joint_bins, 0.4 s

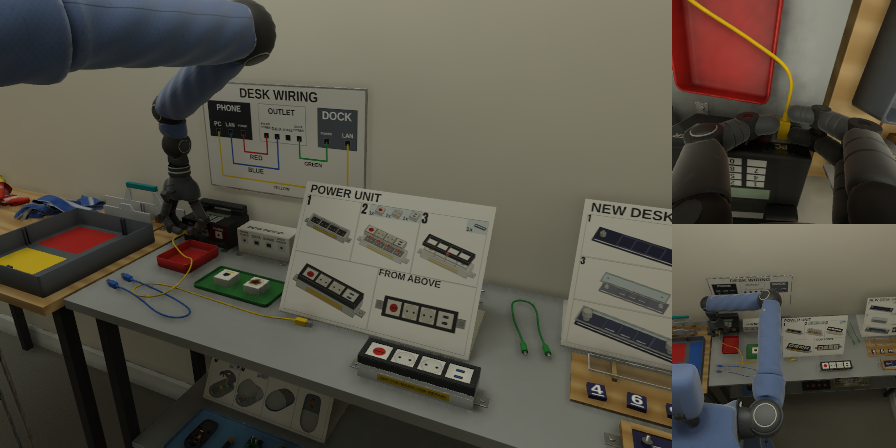R joints 91 8 -117 83 -62 5 71, 784 78 37, -1 2 -100, -8 100 2, 8, tips 0 -16 158, 15 13 159, -15 15 160. Torso joints 789. Base. Camera -196 -862 593, 84 39 -38, 42 -91 0

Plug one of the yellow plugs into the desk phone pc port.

128 128 128 128 128 128 128 30 128 125 129 128 130 128 128 132 129 128 128 128 128
